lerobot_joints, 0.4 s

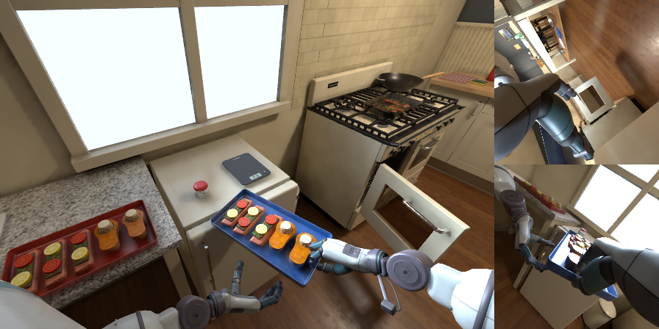R joints 68 53 -92 109 93 -18 -37, 545 -41 879, 11 32 -94, 27 90 34, 0, tips 22 54 151, 29 70 154, 6 72 154. L joints -9 36 -25 113 77 -10 -148, 485 139 783, 98 -6 -20, 10 97 20, 119, tips 22 14 152, 30 -128 154, 6 -130 155. Torso joints 559. Base. Head 22 37. Camera 122 32 1554, 74 30 -60, 38 -93 0
{"right_j1.pos": 67.6, "right_j2.pos": 52.7, "right_j3.pos": -91.8, "right_j4.pos": 109.2, "right_j5.pos": 93.4, "right_j6.pos": -18.1, "right_j7.pos": -37.2, "right_grip.pos": 0, "right_thumb_x.pos": 21.7, "right_thumb_y.pos": 53.7, "right_thumb_z.pos": 151.5, "right_index_x.pos": 29.4, "right_index_y.pos": 70.3, "right_index_z.pos": 154.3, "right_middle_x.pos": 6.0, "right_middle_y.pos": 72.0, "right_middle_z.pos": 153.7, "left_j1.pos": -9.4, "left_j2.pos": 36.1, "left_j3.pos": -24.6, "left_j4.pos": 112.5, "left_j5.pos": 76.6, "left_j6.pos": -9.6, "left_j7.pos": -148.5, "left_grip.pos": 100, "left_thumb_x.pos": 21.7, "left_thumb_y.pos": 13.6, "left_thumb_z.pos": 151.6, "left_index_x.pos": 29.9, "left_index_y.pos": -127.8, "left_index_z.pos": 154.2, "left_middle_x.pos": 5.7, "left_middle_y.pos": -130.2, "left_middle_z.pos": 154.6, "t1.pos": 559.1, "forward.pos": 0.0, "left.pos": 0.0, "turn_left.pos": 0.0, "pan.pos": 22.0, "tilt.pos": 37.0}

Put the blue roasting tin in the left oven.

{"right_j1.pos": 67.4, "right_j2.pos": 52.9, "right_j3.pos": -91.6, "right_j4.pos": 109.4, "right_j5.pos": 94.1, "right_j6.pos": -18.1, "right_j7.pos": -37.9, "right_grip.pos": 0, "right_thumb_x.pos": 26.6, "right_thumb_y.pos": 78.1, "right_thumb_z.pos": 140.3, "right_index_x.pos": 28.9, "right_index_y.pos": 47.6, "right_index_z.pos": 143.7, "right_middle_x.pos": 6.4, "right_middle_y.pos": 64.3, "right_middle_z.pos": 150.3, "left_j1.pos": 1.7, "left_j2.pos": 36.8, "left_j3.pos": -40.9, "left_j4.pos": 99.5, "left_j5.pos": 69.5, "left_j6.pos": 21.9, "left_j7.pos": -146.3, "left_grip.pos": 100, "left_thumb_x.pos": 21.8, "left_thumb_y.pos": 13.7, "left_thumb_z.pos": 151.5, "left_index_x.pos": 30.0, "left_index_y.pos": -129.7, "left_index_z.pos": 153.9, "left_middle_x.pos": 5.7, "left_middle_y.pos": -130.3, "left_middle_z.pos": 154.6, "t1.pos": 560.2, "forward.pos": 0.0, "left.pos": -0.1, "turn_left.pos": 0.0, "pan.pos": 22.0, "tilt.pos": 37.0}
